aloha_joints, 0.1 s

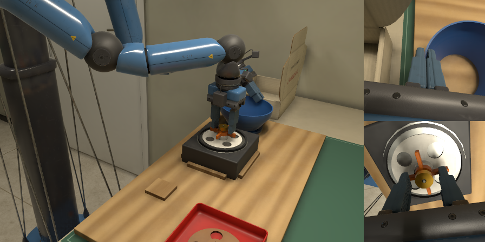R joints -42 43 54 0 -97 134, 520 186 123, 0 0 -100, 100 -3 0, 45. L joints 48 5 97 38 -72 126, 502 491 103, 74 -5 -67, -6 -100 0, 5. Torso joints 767. Base. Camera 882 -565 557, -50 74 -46, 82 57 2
[0.838, 0.080, 1.701, 0.658, -1.254, 2.202, 0.05, -0.739, 0.757, 0.940, 0.002, -1.698, 2.340, 0.48, 0.767, 0.000, 0.000, 0.000]

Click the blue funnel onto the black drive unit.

[0.839, 0.078, 1.707, 0.659, -1.258, 2.205, 0.00, -0.739, 0.755, 0.949, 0.002, -1.704, 2.340, 0.48, 0.767, 0.000, 0.000, 0.000]
